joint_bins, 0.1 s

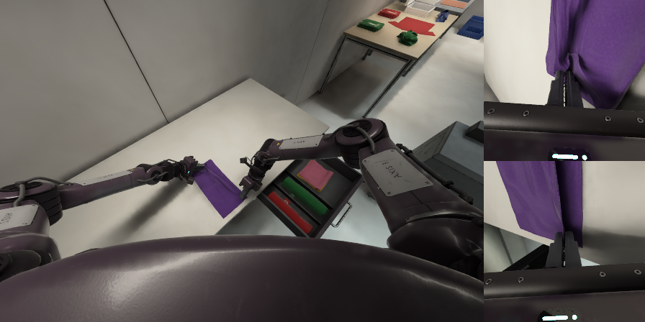R joints 72 12 -127 66 -36 33 -72, 393 -3 901, -41 41 -82, 57 -58 -58, 2. L joints 46 50 -93 75 -5 6 -30, 550 204 900, 51 -51 -70, -49 49 -72, 2. Torso joints 945. Base. Head 0 58. Camera 126 2 1641, 53 0 -85, 0 -100 0

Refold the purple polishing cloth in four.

128 128 128 128 128 128 128 7 129 128 128 128 127 128 128 8 128 128 128 128 128 128
